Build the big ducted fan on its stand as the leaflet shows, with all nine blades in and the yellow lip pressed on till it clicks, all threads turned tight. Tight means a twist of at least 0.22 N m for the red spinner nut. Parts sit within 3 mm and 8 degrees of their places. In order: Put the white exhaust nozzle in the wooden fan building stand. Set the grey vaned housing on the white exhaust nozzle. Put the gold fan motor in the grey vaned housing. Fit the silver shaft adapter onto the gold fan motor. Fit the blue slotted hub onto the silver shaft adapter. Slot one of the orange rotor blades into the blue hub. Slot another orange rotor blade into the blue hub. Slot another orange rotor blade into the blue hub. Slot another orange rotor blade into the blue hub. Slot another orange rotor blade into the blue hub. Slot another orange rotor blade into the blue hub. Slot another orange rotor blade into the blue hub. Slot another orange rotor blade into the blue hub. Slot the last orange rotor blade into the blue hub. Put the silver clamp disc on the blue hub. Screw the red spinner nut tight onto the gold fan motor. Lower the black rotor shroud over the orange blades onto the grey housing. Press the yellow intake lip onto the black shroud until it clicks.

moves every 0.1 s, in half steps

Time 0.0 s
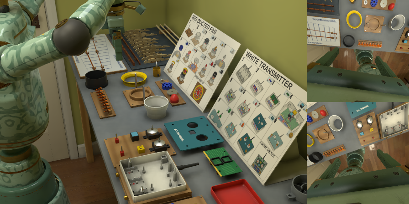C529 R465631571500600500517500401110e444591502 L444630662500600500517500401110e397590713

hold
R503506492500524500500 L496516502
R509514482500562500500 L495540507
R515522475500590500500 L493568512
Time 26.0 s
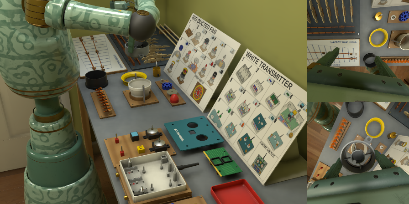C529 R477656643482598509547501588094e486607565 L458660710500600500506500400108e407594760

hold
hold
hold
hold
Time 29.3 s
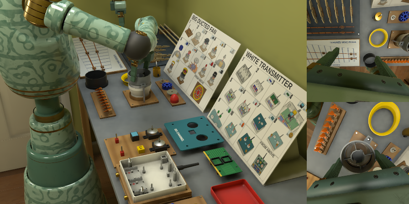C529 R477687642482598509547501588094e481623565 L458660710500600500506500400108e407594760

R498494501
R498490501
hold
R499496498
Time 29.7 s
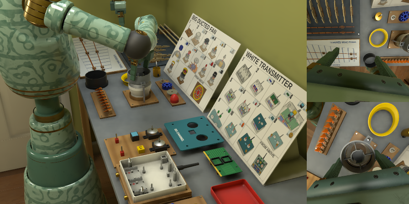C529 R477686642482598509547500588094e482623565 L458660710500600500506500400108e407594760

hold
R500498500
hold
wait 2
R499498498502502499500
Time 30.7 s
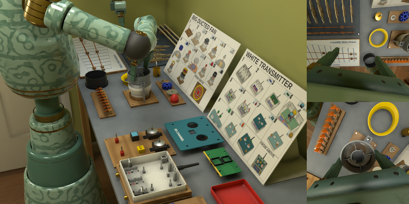C529 R477686642483598510548500588094e481623565 L458660710500600500506500400108e407594760

R500510500
R500498500
R500498500
hold
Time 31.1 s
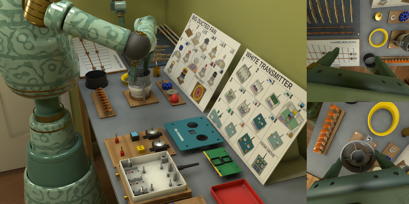C529 R477687642483598510548500588094e481623565 L458660710500600500506500400108e407594760

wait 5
R500500500
R500502500
hold
hold
R500502500
hold
R498502501
R501502502
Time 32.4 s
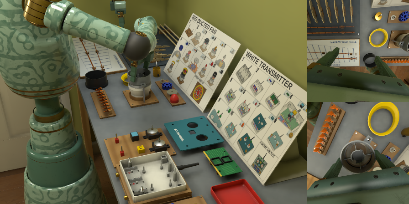C529 R477687642482598510547499588094e481623565 L458660710500600500506500400108e407594760

R502502499
hold
R499502498
R498502501499500498500
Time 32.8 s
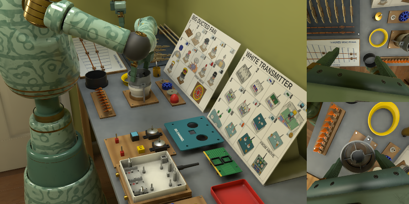C529 R477687642483598510547499588094e481623564 L458660710500600500506500400108e407594760

R499502503499498498500
hold
R500500500
hold
R500502500
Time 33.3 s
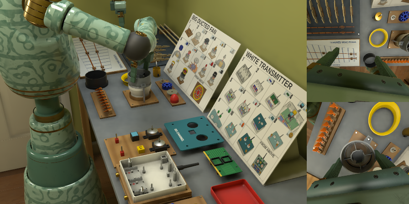C529 R477688642483598509547500588094e481623565 L458660710500600500506500400108e407594760

R500502500
R500502500
R500502500498500501500
R500502500
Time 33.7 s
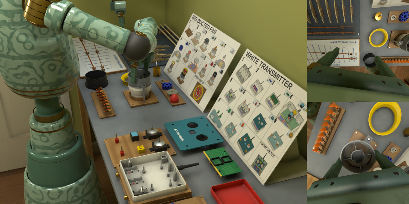C529 R478688642482598509547501588094e481624565 L458660710500600500506500400108e407594760

R498502501
R497502499
R499502498
R500502500
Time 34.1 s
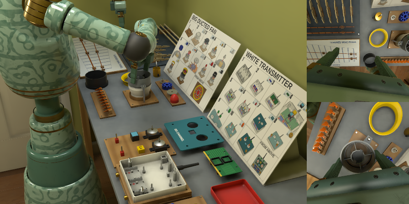C529 R477689642483598509547501588094e481624565 L458660710500600500506500400108e407594760

R500502500
R498502501
R499502498
R499502498
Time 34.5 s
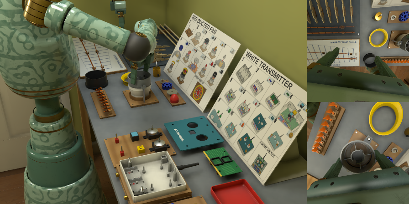C529 R477690642483598509547501588094e481624565 L458660710500600500506500400108e407594760

R500502500
R498502501
R498502501
R500502500
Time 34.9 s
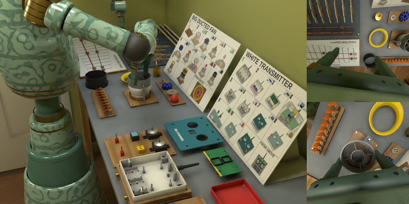C529 R477690642483598509547501588094e481625566 L458660710500600500506500400108e407594760

R499502498
R499502498
R500502500
R500504500
hold
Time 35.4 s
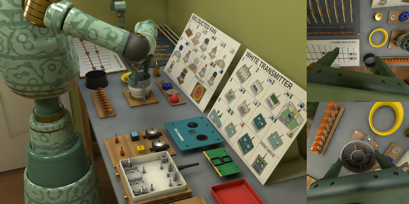C529 R477691642483598509547500588094e481625565 L458660710500600500506500400108e407594760

R499506498
R499504498500500500500
hold
R498502501
R498502501501500502500
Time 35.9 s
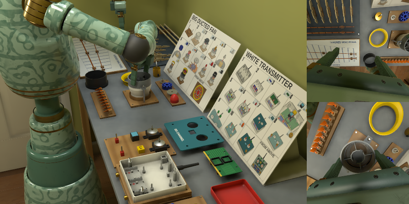C529 R477691642483598510547499588094e480625565 L458660710500600500506500400108e407594760

R500500500500500500500
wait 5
R500498500
hold
R500500500
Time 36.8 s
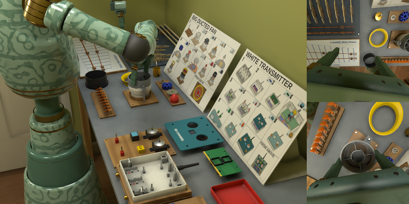C529 R478691642483598510547500588094e480625565 L458660710500600500506500400108e407594760

R500502500
R499504498
hold
R500500500500500500500
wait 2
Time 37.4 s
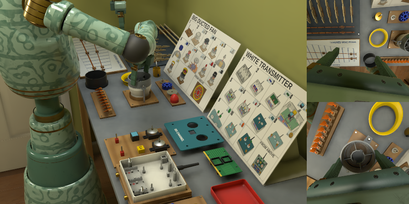C529 R478691642483598510547499588094e480625565 L458660710500600500506500400108e407594760

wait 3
R500500500498500501514 L500500500500500500460
L500500500500500500460
L500500500500500500460
R497498499499500498500 L499498498500500500487
